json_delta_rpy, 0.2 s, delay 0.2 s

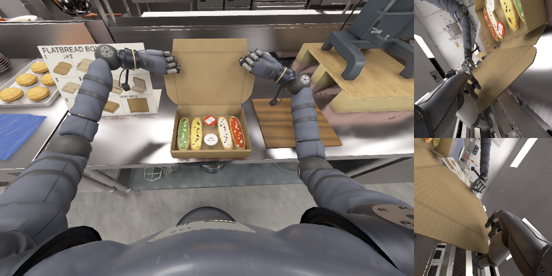R 688 -209 231, 94 34 -1, -32 88 35, 30, tips 16 15 107, 16 78 107, 6 44 74, -10 40 67, -21 39 60. L 706 97 218, 81 -50 -29, 54 84 7, 30, tips 16 -16 107, 16 -79 108, 6 -44 74, -10 -40 66, -22 -39 60. Base. Head -4 57. Camera 120 -5 538, 54 -4 -84, -7 -100 0

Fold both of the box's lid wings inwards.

{"right": {"position": {"x": -2.8, "y": 1.8, "z": -0.9}, "rotation": {"roll": -5.9, "pitch": 6.4, "yaw": -7.6}}, "left": {"position": {"x": -4.0, "y": 0.6, "z": 1.1}, "rotation": {"roll": 2.4, "pitch": -2.3, "yaw": 9.0}}}
